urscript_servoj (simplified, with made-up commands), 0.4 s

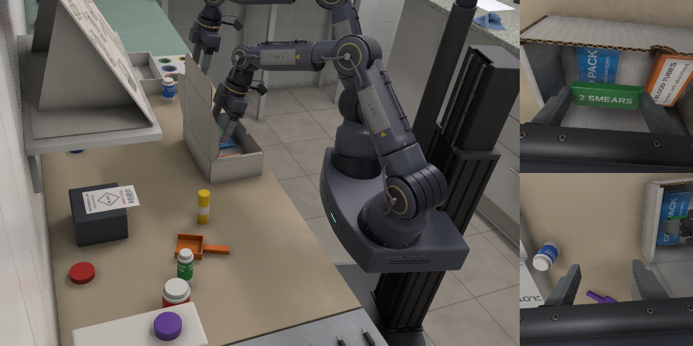R joints -14 24 -31 73 -2 72 -32, 532 -343 182, 17 5 -98, -28 96 0, 65. L joints -65 65 -31 64 -3 62 64, 479 -185 66, 30 9 -95, -29 96 1, 85. Torso joints 399. Base. Camera 618 1041 826, -18 -79 -59, -98 14 11
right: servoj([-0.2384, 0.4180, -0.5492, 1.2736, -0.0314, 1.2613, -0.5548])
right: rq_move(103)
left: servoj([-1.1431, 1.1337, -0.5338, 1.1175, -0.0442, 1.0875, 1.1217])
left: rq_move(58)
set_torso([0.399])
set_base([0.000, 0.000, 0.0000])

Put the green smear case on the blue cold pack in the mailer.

right: servoj([-0.2389, 0.4175, -0.5493, 1.2732, -0.0316, 1.2623, -0.5545])
left: servoj([-1.1456, 1.1798, -0.5488, 1.1529, -0.0164, 1.0154, 1.1224])
left: rq_move(23)
set_base([0.000, 0.000, 0.0001])
